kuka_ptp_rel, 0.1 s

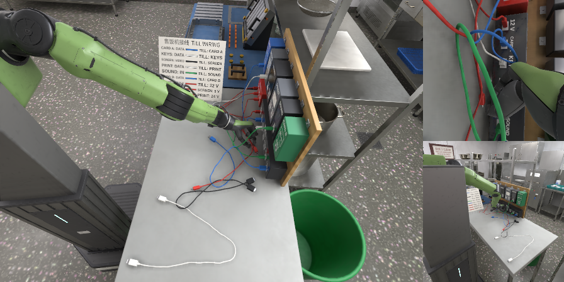R joints -38 59 63 -53 67, 69 -763 862, -63 -43 -65, 54 -84 3, 9, tips 15 30 124, 15 64 125, 6 43 74, -10 40 66. Torso joints 818. Base. Camera -481 -505 1628, 60 -9 -79, -11 -99 2

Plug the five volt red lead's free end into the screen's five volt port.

PTP_REL {A1 2.00, A2 -0.56, A3 -2.19, A4 1.02, A5 -1.73}
GRIP(10.3)
